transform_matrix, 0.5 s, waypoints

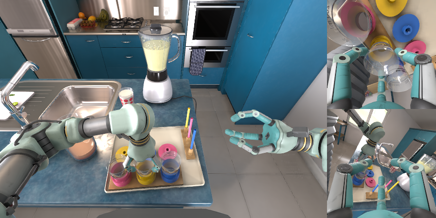R 393 -203 293, 21 98 0, 98 -21 0, 50, tips 0 -33 147, 29 16 146, -29 17 147. L 390 68 110, 0 0 -100, 100 0 0, 68, tips 0 42 146, 37 -21 146, -36 -21 146. Base. Head 0 43. Camera 108 -2 644, 73 0 -68, 0 -100 0
right matrix: 0.001 0.979 0.206 0.393 0.001 -0.206 0.979 -0.203 1.000 -0.001 -0.001 0.293; gripper: 0.050; thumb: 0.000 -0.033 0.147; index: 0.029 0.016 0.146; middle: -0.029 0.017 0.147
left matrix: 0.004 1.000 0.003 0.390 1.000 -0.004 -0.004 0.068 -0.004 0.003 -1.000 0.110; gripper: 0.068; thumb: 0.000 0.042 0.146; index: 0.037 -0.021 0.146; middle: -0.036 -0.021 0.146
base: 0.000 0.000 0.000
head: 0.001 0.750

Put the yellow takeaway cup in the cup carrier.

right matrix: 0.001 0.979 0.206 0.394 0.002 -0.206 0.979 -0.203 1.000 0.000 -0.002 0.293; thumb: 0.000 -0.034 0.146; index: 0.029 0.017 0.147; middle: -0.029 0.017 0.146
left matrix: 0.004 1.000 0.002 0.390 1.000 -0.004 -0.004 0.068 -0.004 0.002 -1.000 0.110; gripper: 0.079; thumb: 0.000 0.049 0.147; index: 0.043 -0.025 0.146; middle: -0.043 -0.025 0.147
